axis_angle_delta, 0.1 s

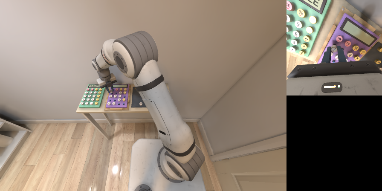R 477 405 65, 0 0 -100, 60 -80 0, 19. Camera -1 153 628, 62 2 -79, 3 -100 0

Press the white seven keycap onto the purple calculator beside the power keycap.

position: 0.0 0.0 0.0; rotation: 0.15 0.10 -0.98 0.1; gripper: 0.9
